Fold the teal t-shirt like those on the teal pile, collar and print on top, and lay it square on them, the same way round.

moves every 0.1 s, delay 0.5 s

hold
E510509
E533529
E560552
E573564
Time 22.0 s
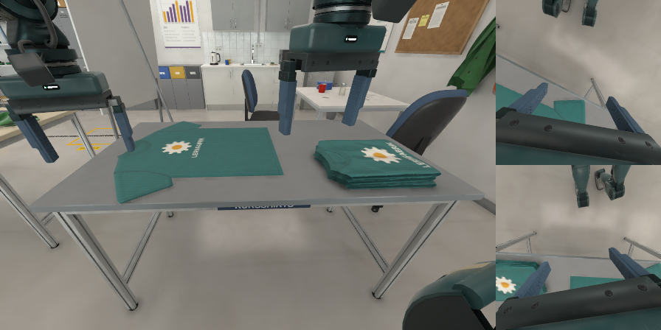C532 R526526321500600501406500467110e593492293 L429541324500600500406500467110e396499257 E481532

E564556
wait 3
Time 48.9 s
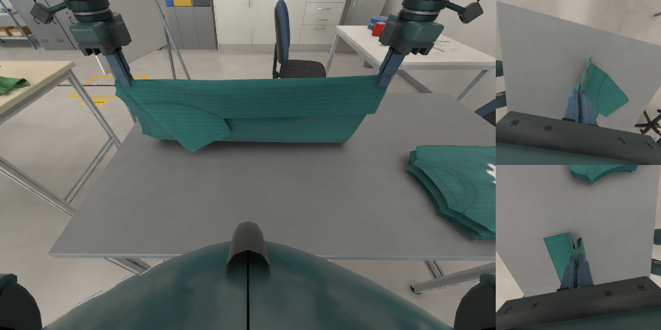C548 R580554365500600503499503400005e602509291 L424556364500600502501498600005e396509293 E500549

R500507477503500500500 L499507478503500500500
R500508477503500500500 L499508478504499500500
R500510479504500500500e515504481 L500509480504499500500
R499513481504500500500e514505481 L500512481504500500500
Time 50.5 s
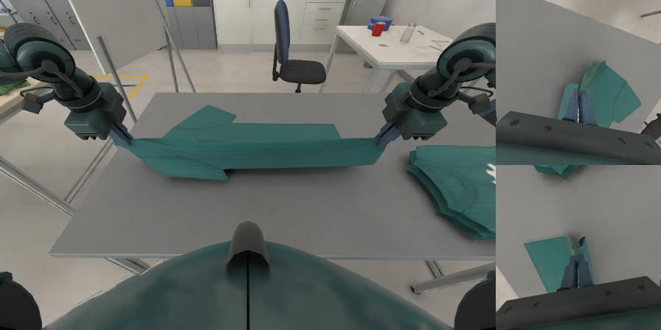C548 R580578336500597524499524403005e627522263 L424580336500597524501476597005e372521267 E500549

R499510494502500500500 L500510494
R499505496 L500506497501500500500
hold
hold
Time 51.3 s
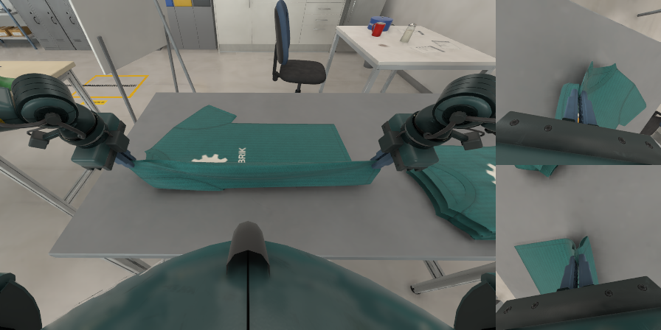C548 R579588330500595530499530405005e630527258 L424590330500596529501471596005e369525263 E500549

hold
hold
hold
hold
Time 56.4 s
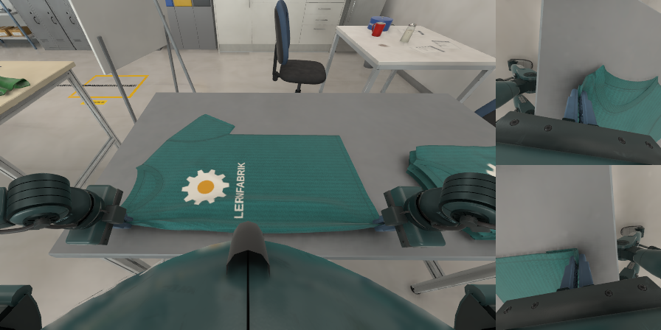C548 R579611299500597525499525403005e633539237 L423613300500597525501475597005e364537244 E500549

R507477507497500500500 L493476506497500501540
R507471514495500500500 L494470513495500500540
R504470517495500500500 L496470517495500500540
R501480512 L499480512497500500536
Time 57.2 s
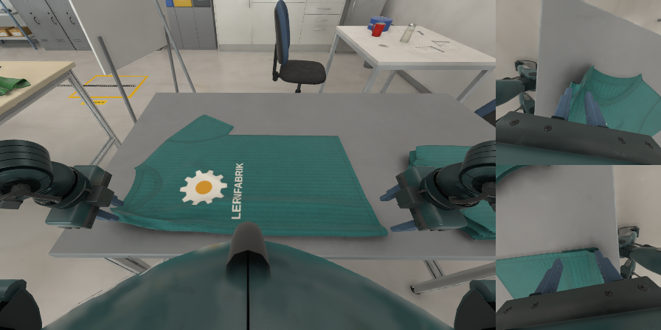C548 R582597304500598519499519402061e633538238 L420599304500598519501481598033e364535245 E500549

hold
R498493512498500500500 L502493511498500500500
R497487523497500500500 L503486523497500500500
R498485530496500500500 L503485529496501500500
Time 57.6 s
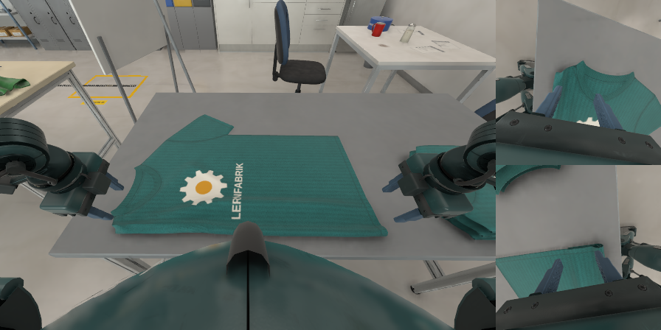C548 R582595305500598518499518402061e633537240 L420597306500598518501482598060e364535246 E500549

R500487528496500500500 L501486528496501500500
R500488528497500500500 L501488528496500500500
R500491528497500500500 L501491528497500500500
R501494529497500499500 L501494528497500500500
R501497529497500499500 L500496528497500500500
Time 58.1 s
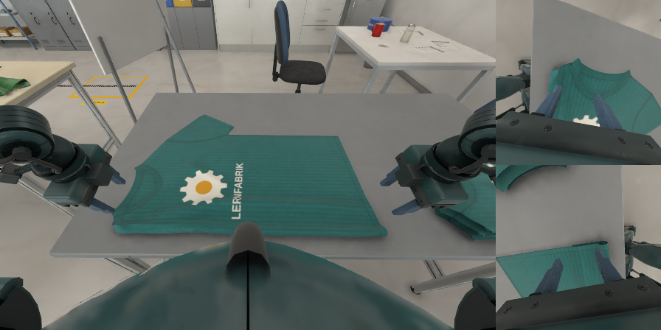C548 R581592311500599515499515401061e632533249 L421593312500599515501485599060e366531254 E500549

R501500529498500500500e489490524 L500499529498500500500
R501501529498500500500 L500500529498500500500
R501500529498500500500 L501501529498500500500
R501502529498500500500 L501502529498500500500
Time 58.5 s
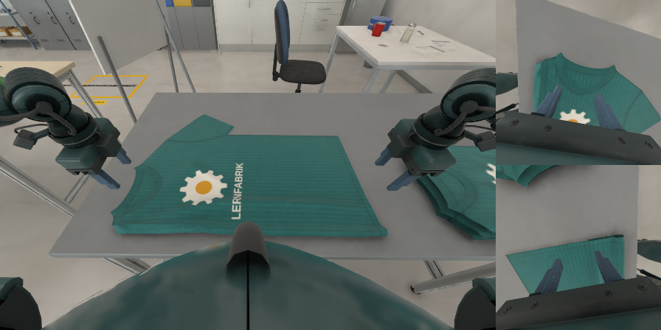C548 R581587324500600509499509400061e628528262 L421589324500600509501491600060e370526266 E500549

R501502530498500500500 L501503529498500500500
R501503530 L500503529498500500500
R501505530499500500500 L500504530
R501507530499500500500 L500506530499500500500
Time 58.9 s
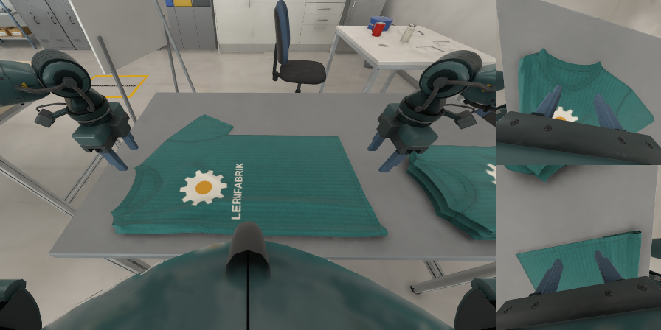C548 R581586336500600505499505400061e623525273 L421588337500600505501495600060e376524276 E500549

R501508530499500499500 L501509530499500500500
R500509529 L501510528499500500500
R500506518500500500500 L500506518
L500502506500500500500
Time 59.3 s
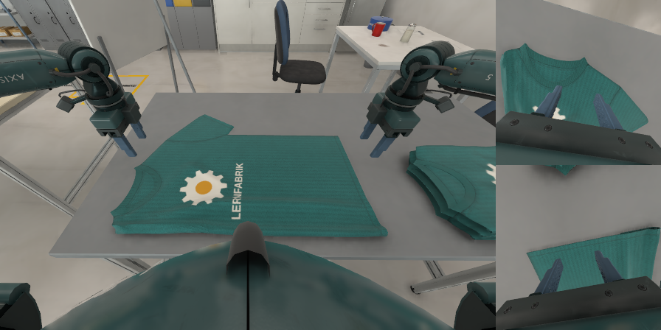C548 R582588349500600502499502400061e616525283 L421590349500600502501498600060e383524286 E500549

hold
hold
R499504501 L500504501
R498509501 L501508502
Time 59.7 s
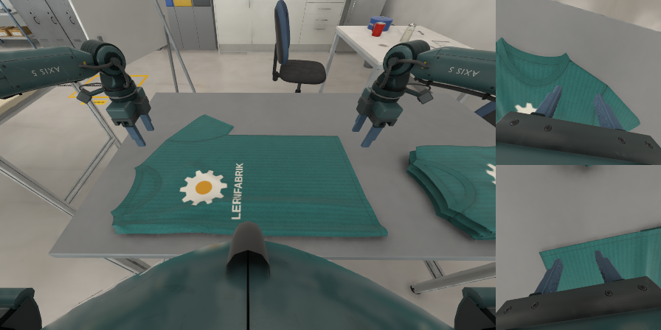C548 R582591361500600500499500400061e608527291 L422593361500600500501500600060e391527294 E500549

R497515500 L501515502
R497520500 L502520503
R495524501e495507506 L502524504
R495526502 L502526505
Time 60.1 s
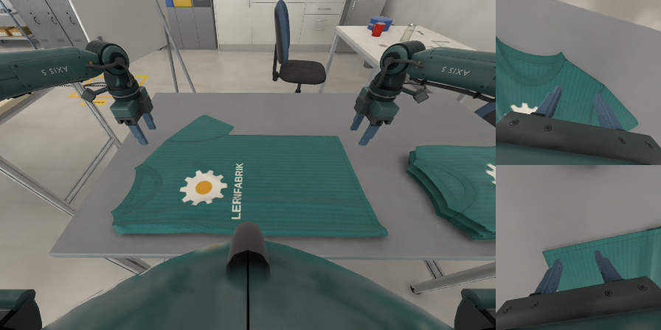C548 R582591362500600500499500400061e608527292 L422594362500600500501500600060e391527294 E500549

R495525501 L502525504
R495522501 L502522503e506507505
R497517501 L502516502
R498512500 L501512502
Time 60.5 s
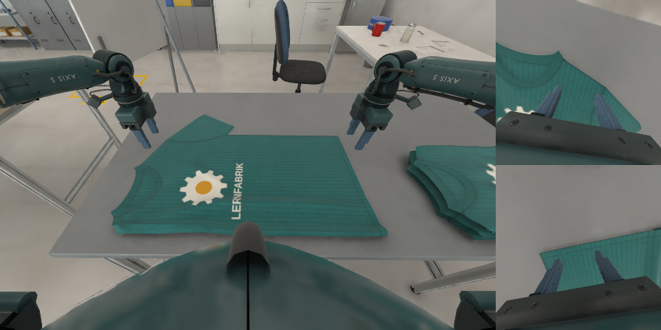C548 R580598362500600500499500400061e607530293 L422601363500600500501500600060e393531296 E500549

R499509500 L501510501
R499507500 L500508501
R500506500 L500506500
R500505500 L500505500
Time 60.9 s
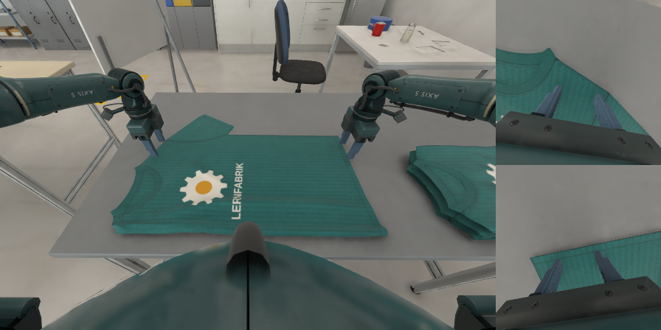C548 R578609363500600500499500400061e605533295 L423611364500600500501500600060e395534298 E500549

hold
hold
R500503499499500500493 L500503499500500500493
R500503498499500500490 L500503498
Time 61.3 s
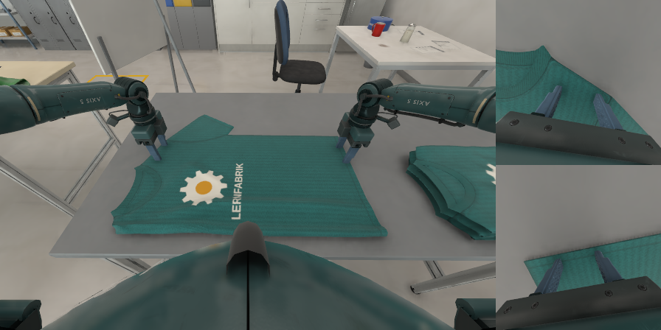C548 R578613363500600500499500400061e605535296 L423615365500600500501500600061e396536299 E500549

R500503497 L500503497
R501503497500500500496 L499503497500500500491
R501503497 L499503497
R501503497499500500496 L500503498500500500497
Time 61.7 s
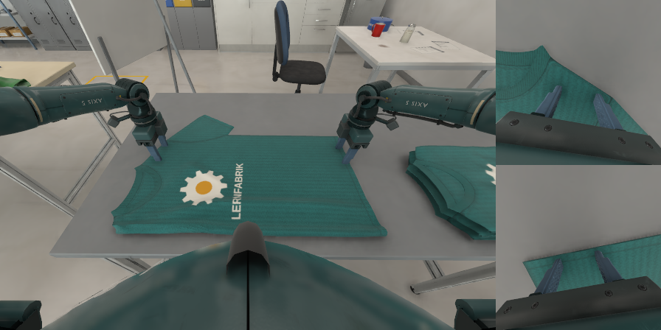C548 R578613363500600501499501400060e605535296 L423615365500600500501500600060e396536299 E500549

R500503497 L500503497
R500503497499500500496 L500503497500500500497
R500503496 L499503497
R501503496500500500495 L499503497500500500495
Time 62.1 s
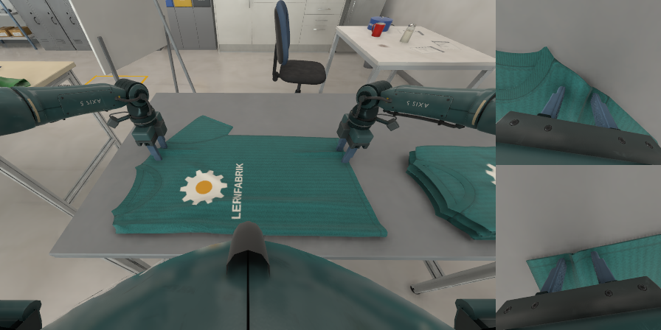C548 R578613362500600501499501400047e605535295 L423615364500600500501500600045e395536298 E500549

R501503496 L500503497
R501503497499500500497 L500503497500500500497
R500503497 L499503497
R500503497499500500495 L499503497499499500496
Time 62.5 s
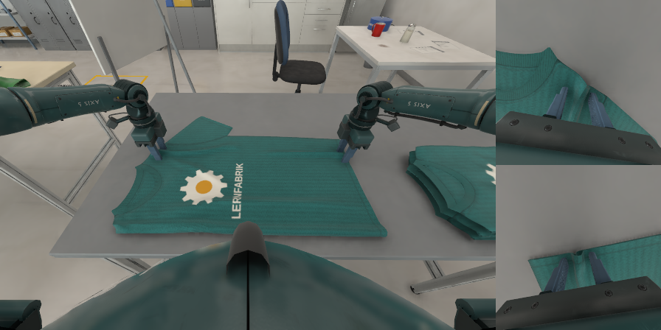C548 R578613361500600500499500400039e606535295 L423615363500600500501500600039e394536298 E500549

R500503496 L499503497
R501504497500500500496 L500503497500500500496
R501503497 L500503496
R501503496499500500496 L500503497500500500496
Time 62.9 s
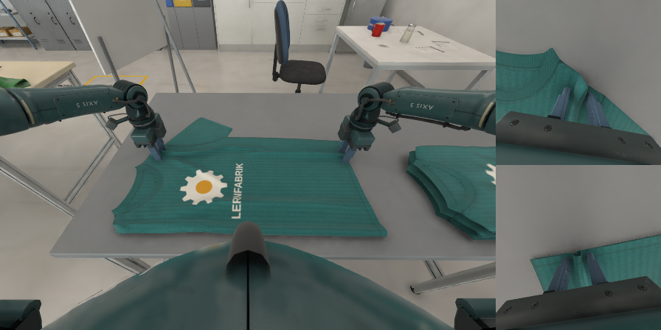C548 R578613360500600500499500400031e607535294 L423615362500600501502499600031e394536297 E500549

L499503497
R500504497499500500495 L499503497500500500495
R500504496
R501503496500500500496 L500503497499500500497
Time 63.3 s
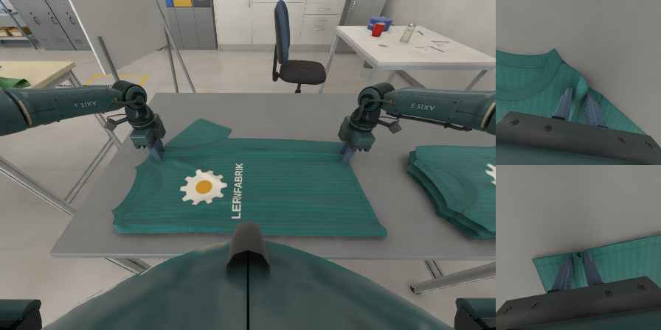C548 R578613359500600501499501400023e608534294 L423615361500600501501499600023e393536297 E500549

R501503496 L500503497
R501504497499500500495 L499503497500500500494
R501504496499500500495 L499503496500500500494
R501503495 L499503496
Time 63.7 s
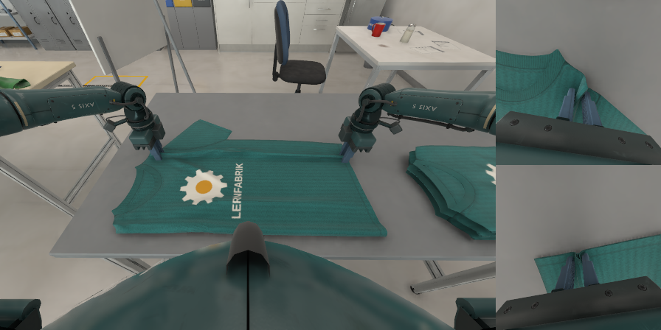C548 R578613358500600500499500400014e608534293 L423615360500600501501499600014e392535296 E500549

L500503496
hold
L500503499499500501490
hold
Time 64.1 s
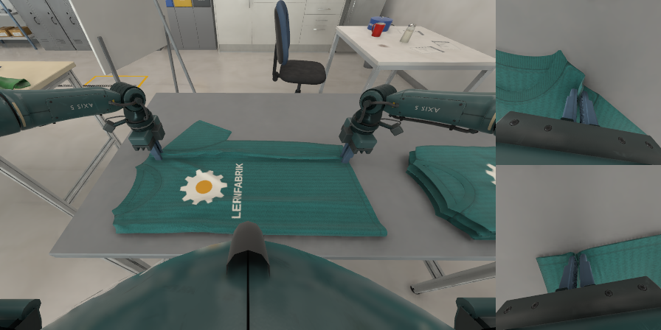C548 R578613357499600501499501400005e609534292 L423615359501600501501499600005e391535295 E500549

hold
hold
R501498498 L498498498
R502493496 L498493496
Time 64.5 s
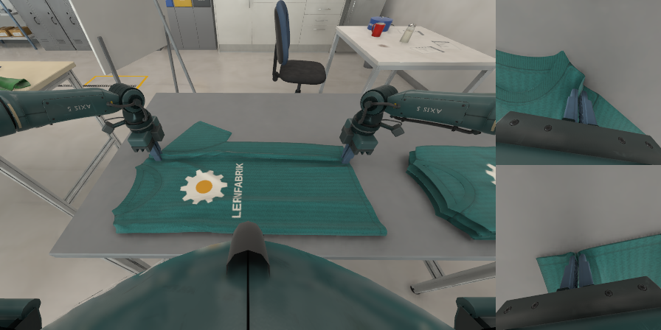C548 R578613356499600501499501400005e610534292 L423615358500600501501499600004e391535295 E500549

R502487496 L498487496
R501484496 L499483496
R500483495 L500482495
R500482494 L500482494
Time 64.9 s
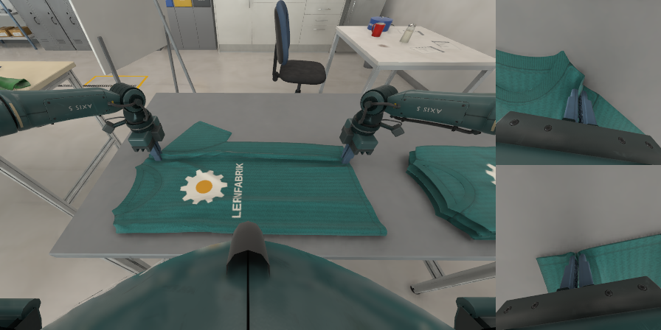C548 R578612356500600500499500400005e610534291 L423615358500600500501500600004e391535295 E500549

R500481492 L499481492
R500480491 L500480491
R500479490 L500479490
R500478490 L500478489
